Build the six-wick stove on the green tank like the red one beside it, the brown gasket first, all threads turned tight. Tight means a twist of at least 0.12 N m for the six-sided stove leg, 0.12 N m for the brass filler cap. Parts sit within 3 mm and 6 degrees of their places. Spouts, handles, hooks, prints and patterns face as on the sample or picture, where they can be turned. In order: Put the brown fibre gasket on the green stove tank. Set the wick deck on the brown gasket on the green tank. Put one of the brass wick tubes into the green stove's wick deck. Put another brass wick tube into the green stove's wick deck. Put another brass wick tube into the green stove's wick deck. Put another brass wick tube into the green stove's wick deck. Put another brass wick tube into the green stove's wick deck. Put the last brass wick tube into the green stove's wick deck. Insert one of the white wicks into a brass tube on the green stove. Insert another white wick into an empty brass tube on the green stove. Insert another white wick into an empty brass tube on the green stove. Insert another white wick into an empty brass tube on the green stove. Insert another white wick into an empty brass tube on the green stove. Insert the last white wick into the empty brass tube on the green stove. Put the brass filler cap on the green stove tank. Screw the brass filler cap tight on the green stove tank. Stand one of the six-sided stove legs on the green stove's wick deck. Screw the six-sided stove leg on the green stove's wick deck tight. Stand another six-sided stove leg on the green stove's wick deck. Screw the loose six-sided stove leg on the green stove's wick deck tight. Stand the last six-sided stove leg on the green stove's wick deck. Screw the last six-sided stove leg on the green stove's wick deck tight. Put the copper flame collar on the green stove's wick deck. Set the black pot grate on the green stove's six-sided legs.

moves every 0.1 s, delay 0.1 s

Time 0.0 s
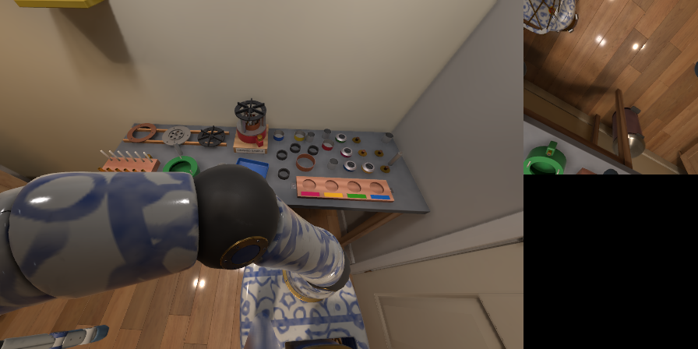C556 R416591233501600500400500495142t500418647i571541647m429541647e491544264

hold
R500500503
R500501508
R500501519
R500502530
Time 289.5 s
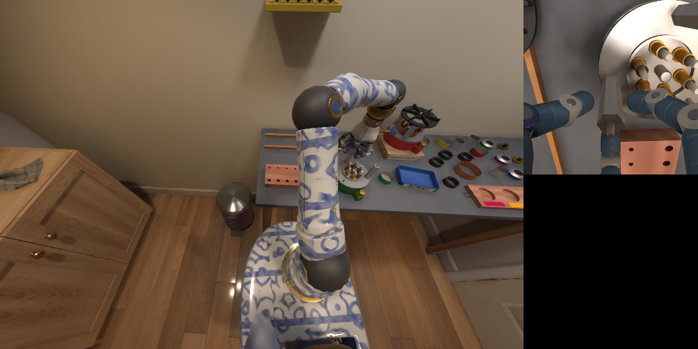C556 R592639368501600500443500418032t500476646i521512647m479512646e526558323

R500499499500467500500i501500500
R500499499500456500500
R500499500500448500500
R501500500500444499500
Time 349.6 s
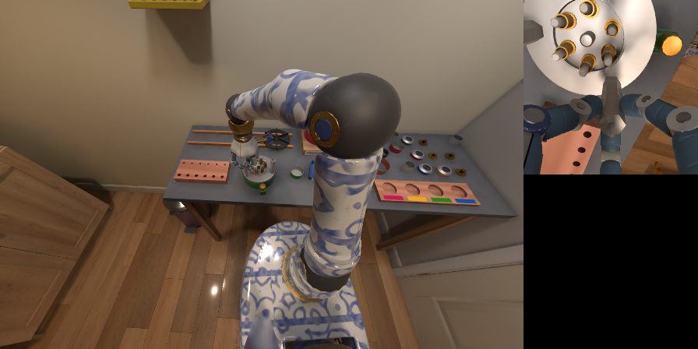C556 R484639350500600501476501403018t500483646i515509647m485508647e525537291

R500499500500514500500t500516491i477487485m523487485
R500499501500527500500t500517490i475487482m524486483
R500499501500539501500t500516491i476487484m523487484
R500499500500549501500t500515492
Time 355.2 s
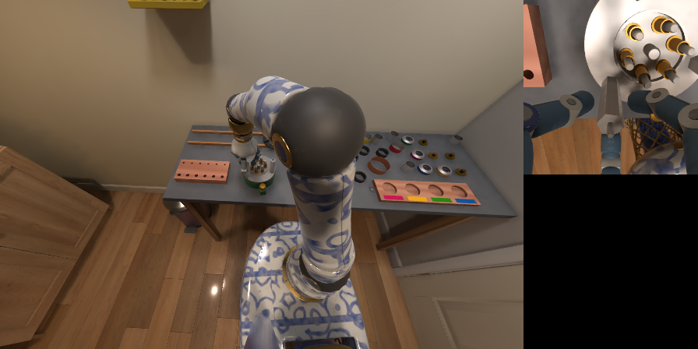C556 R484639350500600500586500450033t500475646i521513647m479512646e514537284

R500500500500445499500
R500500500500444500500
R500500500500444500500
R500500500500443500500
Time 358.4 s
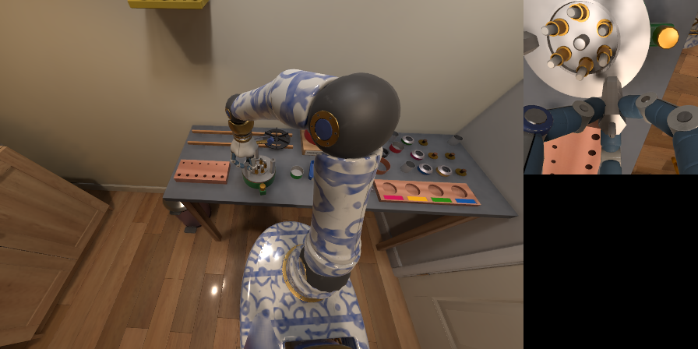C556 R484639350501600500458501409014t500486645i514508645m487508645e525537291

R500499500500555501500t500515492i479489487m520488487
R500499500500557501500t500517490i477488485m522487485
R500499500500557500500
R500499500500557500500i477489485
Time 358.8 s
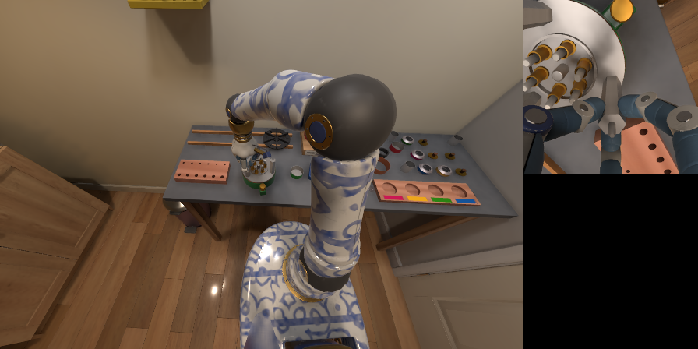C556 R484639350500600500407500463013t500486645i514507646m488507645e523537290

R499499500500557501500t500517491m521487486
R499499500501557501500
R499499500500557500500
R499499501500557500500
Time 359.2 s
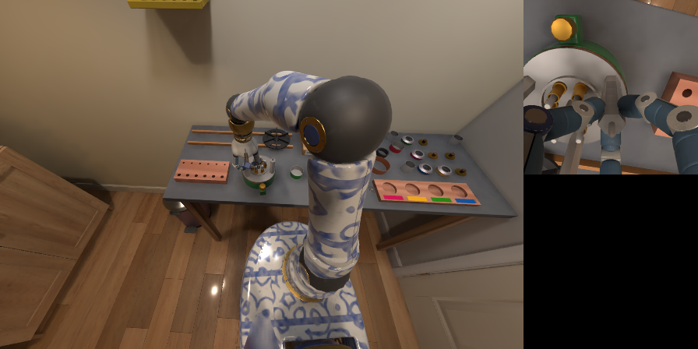C556 R484639350500600500410500544013t500486645i514507645m488507645e521537289

R499499501500556501500t500517491i479490486m521488486
R499499501501556501500
R500499501501557501500t500516492i480491488m520489487
R500499501500557501500e493500495
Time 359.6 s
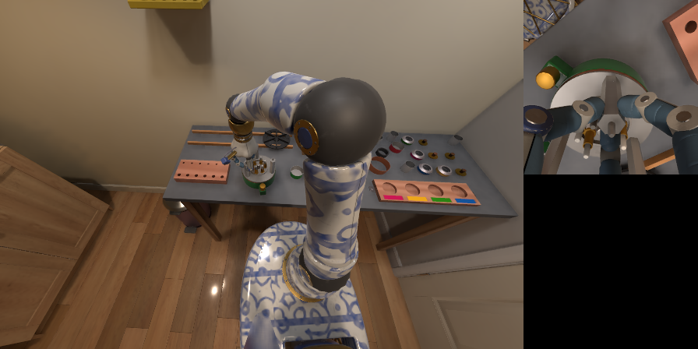C556 R484639350501600500472500596013t500486645i514507645m487507645e520537288

R499499501500557501500
R499499501500557500500
R500499501501558500500t500515492i481491489m519490488
R500499501501558500500t500514492i482491489
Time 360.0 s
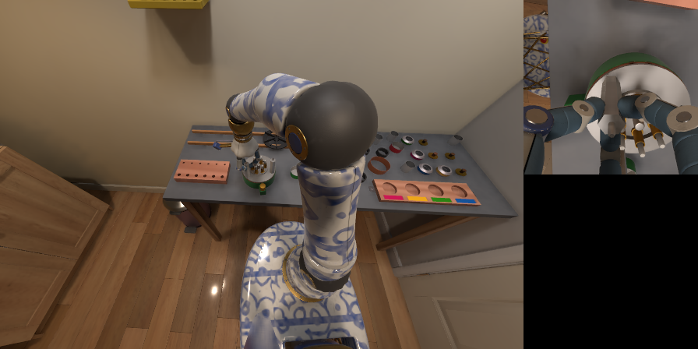C556 R483639350500600500551500586013t500486646i513507645m487507646e517537287

R500499501501557501500i483492490m518490489
R500499502500557501500
R500499501500557500500
R501500501500557500500
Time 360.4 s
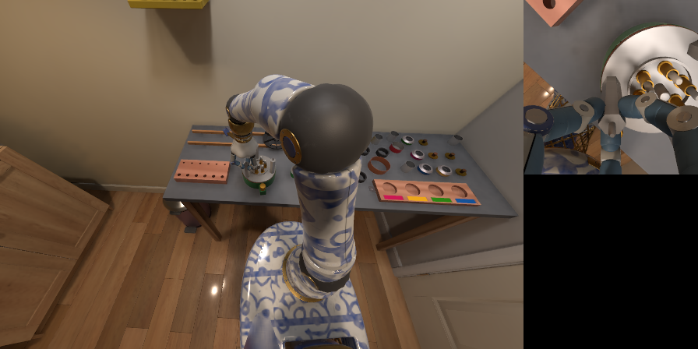C556 R483639350500600500598500519013t500486645i514508646m487507646e515537285

R501500501500553500500
R501499501500545500500
R501499501500534500500i482491489m519489488
R501499500501520500500
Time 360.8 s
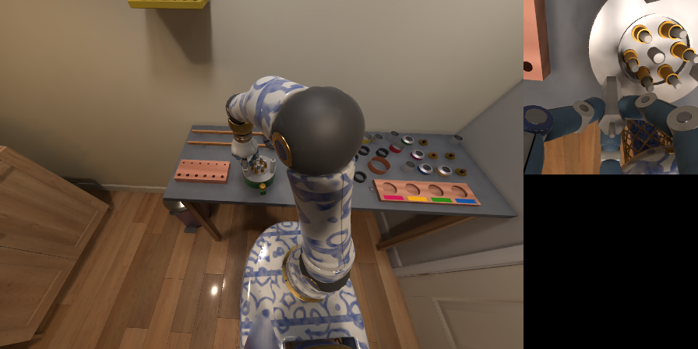C556 R483639350500600500584500446013t500486645i514508646m487507646e514537285

R501499500501509500500
R501499500500503500500
Rt500512494i484492491m517491490
Rt500514493i482491490m519490488
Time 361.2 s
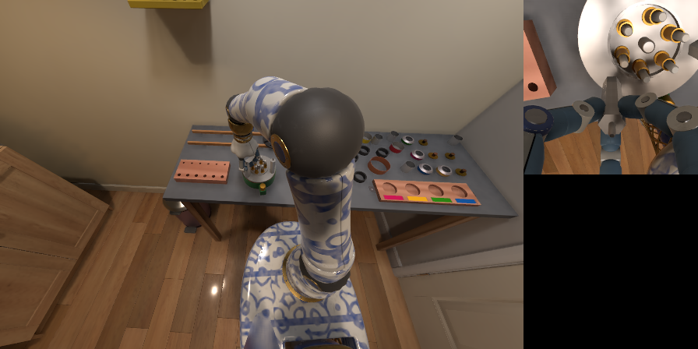C556 R483639350500600500572500431013t500486645i514508646m487507646e513537284

Ri482491489
Rt500507496i491495495m510494494
R501500500500499500500t500500499i499500500m500500501
R501500500500497500500t500499500i501500500m499500500
R500500500500494500500t500499500i501501500m499501500
R500500500500486500500t500499500i502501500m499501499
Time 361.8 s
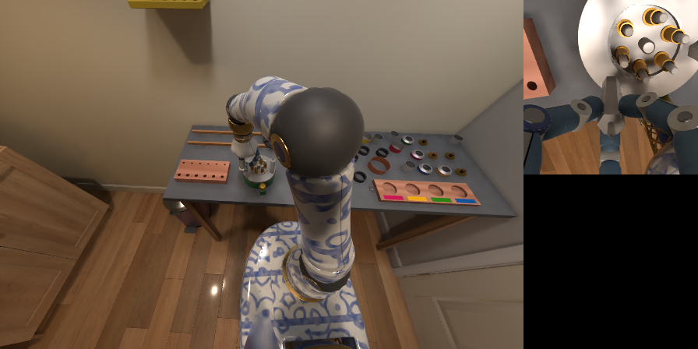C556 R484639350500600500574500433017t500484646i515508646m485508647e513537284

R500500500500474500500t500498500i502502500m498502500
R500500500500461499500t500492500i506503500m494504500
R500499500500451499500
R500499500500445500500
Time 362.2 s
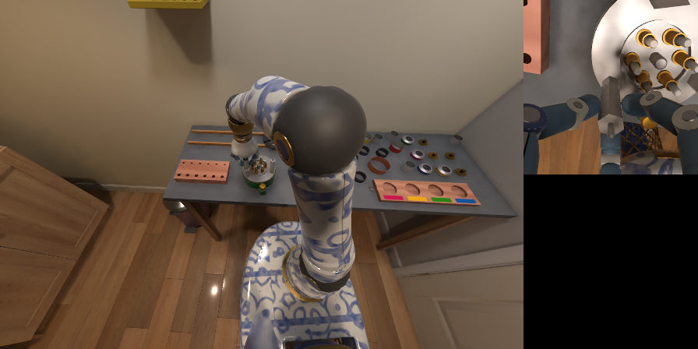C556 R483639350501600500596499471025t500480646i518510646m482510646e514537285

R501500500500444500500t500497501
R501500500500444500500t500499501
R500500500500444500500
R500500500500443500500i500501500
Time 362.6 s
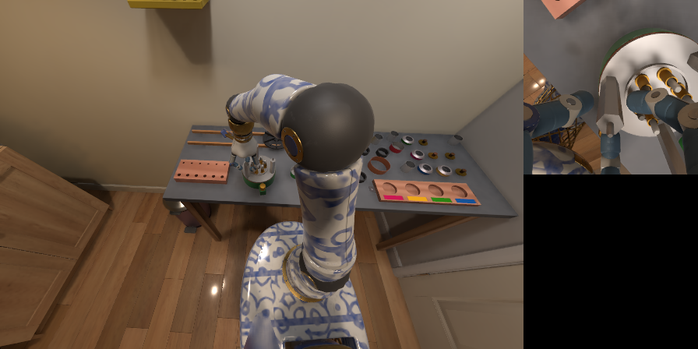C556 R484639350500600500587500550033t500475647i521512646m479512646e516537286

R500500500500443499500
R500499501500443499500
R500499500500443500500
R501500500500444500500
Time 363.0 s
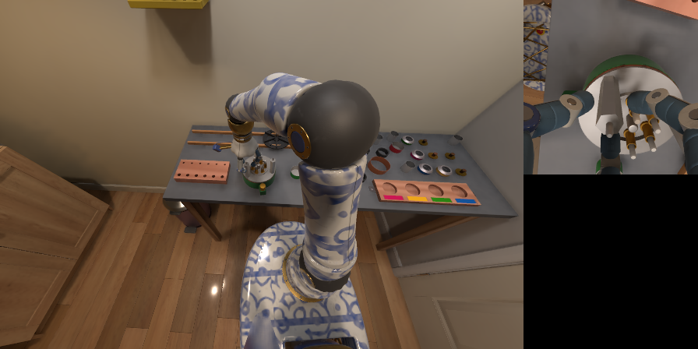C556 R483639350501600500522499598033t500475647i521512646m479512646e518537287

R501500500500444499500
R500500500500443499500
R500500500500443500500
R500499500500444500500
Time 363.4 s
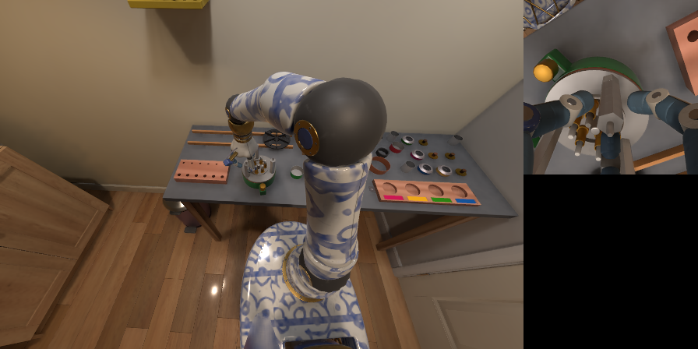C556 R484639350500600501443500582033t500475647i521513646m479512646e520537288

R500499500500444499500
R500500500500444499500
R500500500500444499500
R500500500500443499500
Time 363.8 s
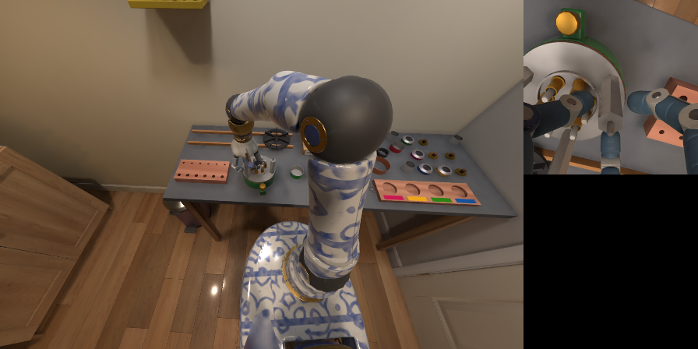C556 R484639350500600501401500514033t500475647i521513646m479512646e522537289

R500500500500443499500
R501500500499443499500
R501500500499444499500
R500500500500448500500t500505500i496497500m504498500
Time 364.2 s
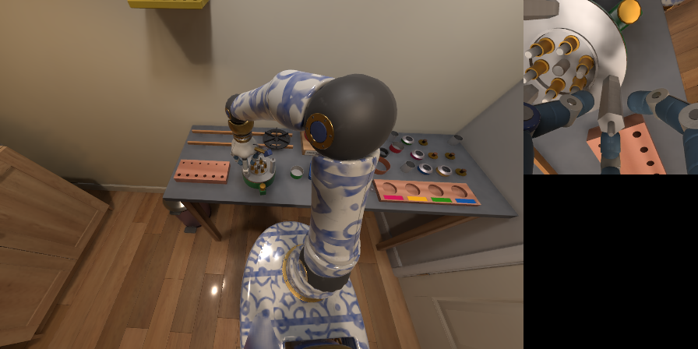C556 R484639350501600500423501437033t500475647i521513646m479512646e524537290

R500500500500455500500i492495500m508495500
R500500500500466500500t500505500i497498501m505497501
R500500500500480500500t500505500i496498500m504498500
R500500500500490500500t500503499i496498499m504498499
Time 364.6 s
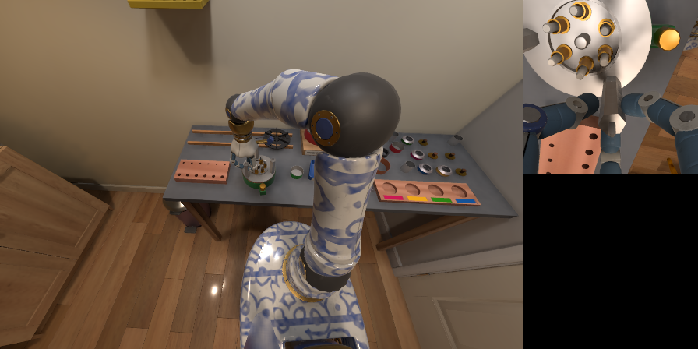C556 R483639350500600500471500404022t500481647i516509647m484509647e525537291

R501499500500496500500t500513494i483490491m516491491
Rt500502499i497498499m503498499
Rt500509496i487492493m513493493
R500499500500500500500t500515493i480488487m521488487
Rt500517491i478487485m523487484
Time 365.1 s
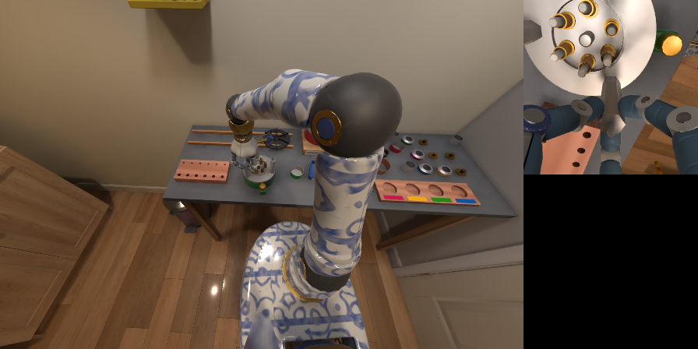C556 R484639350500600500476500403014t500486645i513508646m487507646e526537291

Rm522488485
R500499500500502500500t500522486i471483476m530483476
R500499500500505500500t500527482i466481470m534481470
R500499500500514500500t500527481i465480468m535480468
R500500500500526500500t500528481
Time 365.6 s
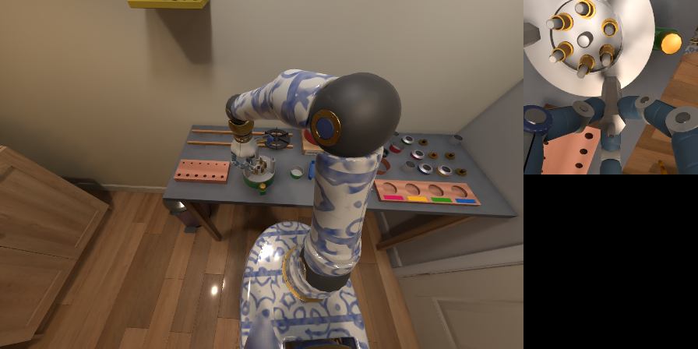C556 R484639350500600500471500404012t500487645i513507645m488507646e526537291

R500500500500537500500m535480468
R500500500500545500500
R500501500501549501500
R500501500501550501500
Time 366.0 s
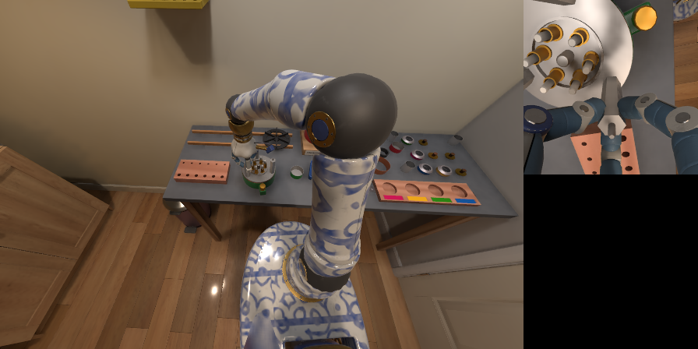C556 R484639350500600500424500435012t500487645i513507645m488507645e524537291

R500501500500551500500
R500501501499551500500
R500501501500551501500
R499501500501551501500
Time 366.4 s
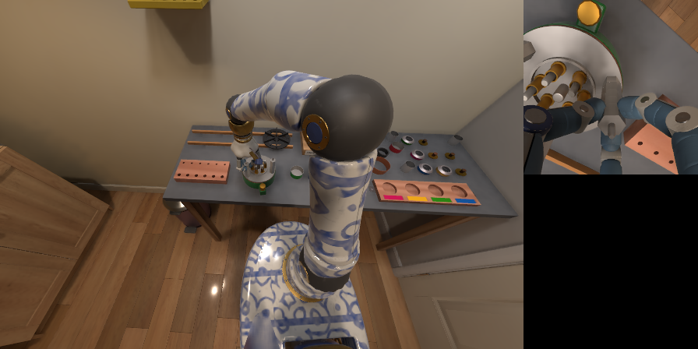C556 R484639350500600500400500503012t500487645i513507645m488507645e523537290

R499501501500551500500
R499501501500550500500e492500497
R499501501500550501500
R500501501500550501500
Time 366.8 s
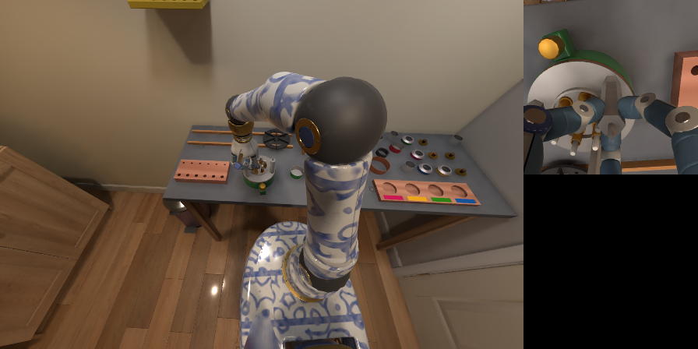C556 R484639350501600500428500569012t500487645i513507645m488507645e520537289

R500501501500546500500
R499501501500537500500
R500501501501531501500
R500501501501528501500
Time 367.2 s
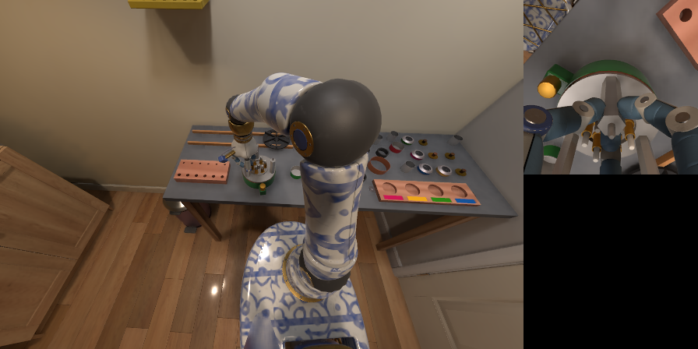C556 R484639350500600500481500598012t500487645i513507645m488507645e519537288

R500501501500528500500
R500501502500528500500
R500501501500528500500i464481468
R500501501500528500500
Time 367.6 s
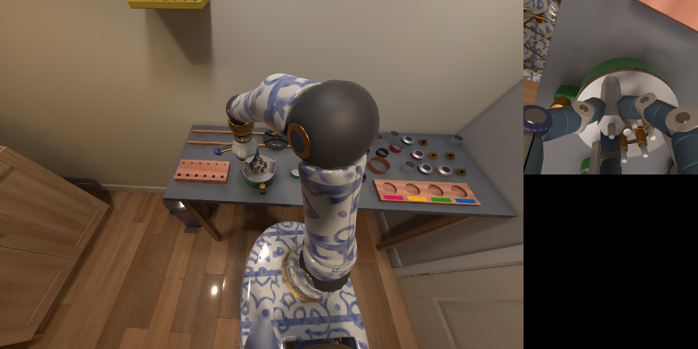C556 R484639350500600500522500598012t500487645i513507645m488507645e518537287

R500501502500528500500
R500501501501528500500
R500501501501528500500
R500501501500528501500
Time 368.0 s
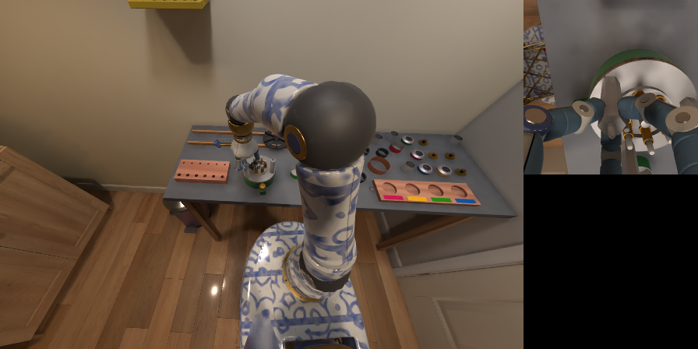C556 R484639350501600500559499581012t500487645i513507645m488508645e517537287

R500501502500529501500
R500501502500529500500
R500501502500524500500t500527482i463484468m533478468
R500501502500517500500
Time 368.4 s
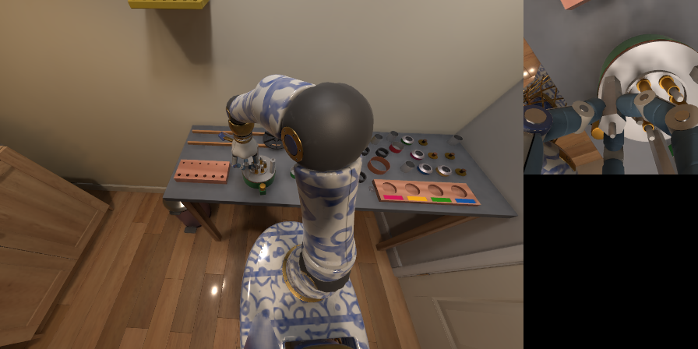C556 R484639350500600500586500551012t500487645i515505645m490509645e516537286

R500501502501512500500i461486468m531476469
R500500501500498500500
hold
hold
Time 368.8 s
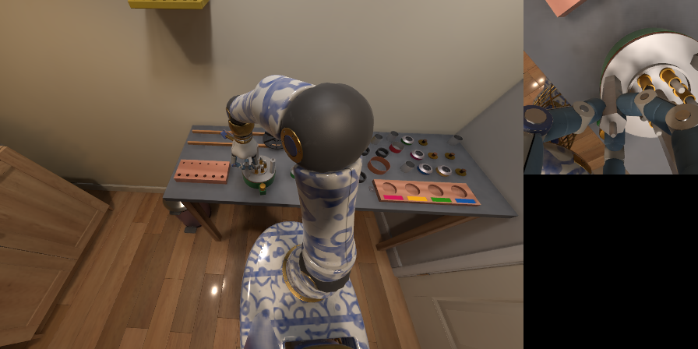C556 R484639350500600500590500544012t500487645i515505645m490509645e516537286

hold
Ri460487468m530475469
hold
R500500501500503500500
R500500501500507500500
R500501501500513500500
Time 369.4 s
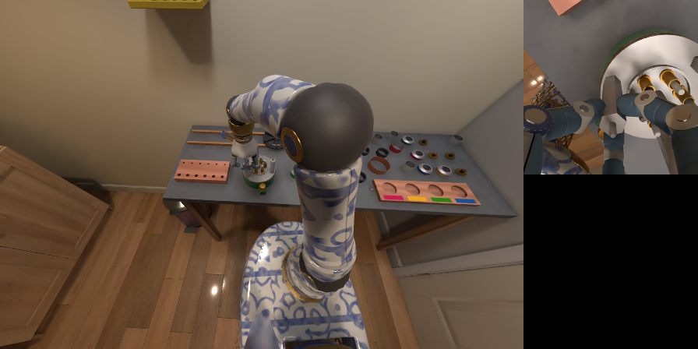C556 R484639350500600500590500544012t500487645i515506645m490509645e516537286

R500501501500517500500t501527482i459488467m530474469
R500500500500495500500
hold
hold
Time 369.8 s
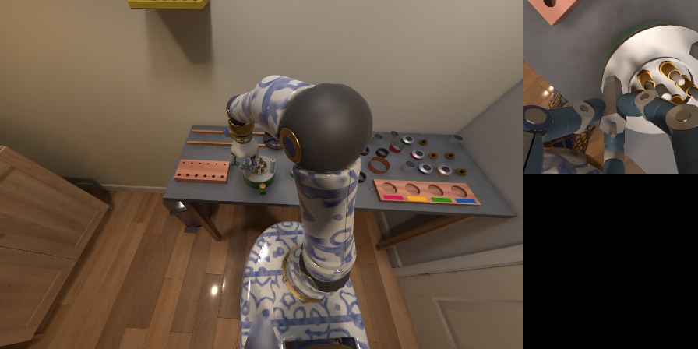C556 R484639350500600500594500535012t500487644i514506645m490509645e516537286

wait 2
Rt501517490i474489483m520482483
Rt500503499i495498498m504497498
Rt500499500i500501500m499500500
Rt500499500i501501500m499501500
Rt500498500m499500500
Rt500498500i501501500m498500500
hold
Ri500501499
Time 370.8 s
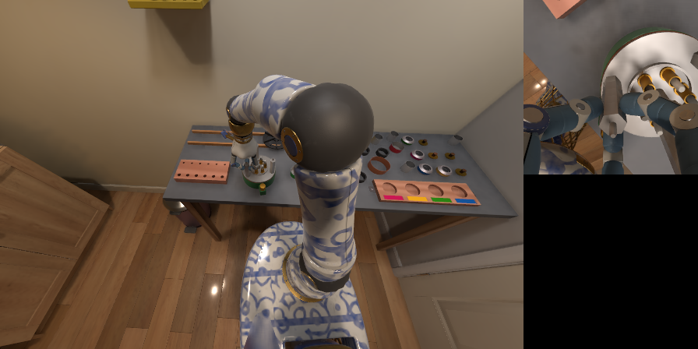C556 R484640349500600500592500540019t500483645i517508646m487510646e516537286

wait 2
R500498500
R500493500
R500486500
R501477500
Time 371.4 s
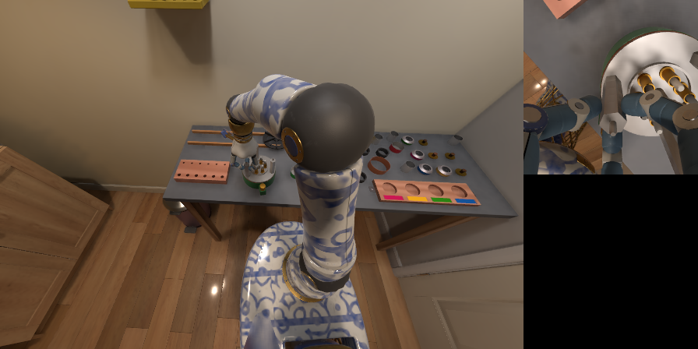C556 R483638349500600500592500540020t500483645i517509645m486510646e517537285

R503471500
R507468501t500499500i501501501m498501500
R517471502t500494501i504503501m494503501
R532480504t500488501i509506501m489505501
